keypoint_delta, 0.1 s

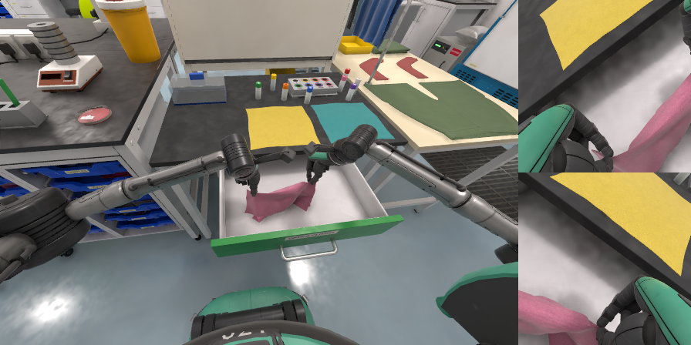R 185 466 337, -5 96 -27, -18 26 95, 0, tips 12 43 123, 16 56 125, 6 45 63, -10 43 56, -22 42 51. L -3 451 282, 13 96 -25, 7 -26 -96, 0, tips 11 -42 123, 17 -53 124, 6 -45 63, -10 -43 56, -22 -42 50. Base. Head -8 42. Camera 1249, 2 78 62, 100 -2 0

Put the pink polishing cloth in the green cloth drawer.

R499500506500501505500501505t505510496i502486495m500500500r499500500l500500500 L497503510500501505500501505t505488496i502513494m500500500r500500501l500500500 B500500500
